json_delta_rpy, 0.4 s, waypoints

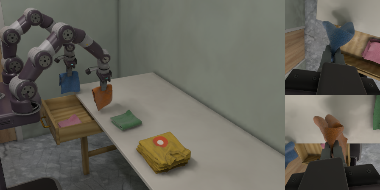R 514 -38 938, 7 28 -96, 3 -96 -28, 10. L 403 292 930, -1 31 -95, 2 -95 -31, 12. Base. Camera -76 -1563 1648, 45 79 -42, 88 -48 3

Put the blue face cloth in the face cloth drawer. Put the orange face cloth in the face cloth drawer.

{"right": {"position": {"x": -0.8, "y": 0.5, "z": -0.1}, "rotation": {"roll": 0.1, "pitch": 0.0, "yaw": 0.1}, "grip": 0.06}, "left": {"position": {"x": -46.2, "y": -8.2, "z": -14.9}, "rotation": {"roll": 4.9, "pitch": 0.1, "yaw": -0.5}, "grip": 0.08}, "base": {"forward": 0.2, "left": 0.0, "turn_left": 0.0}}
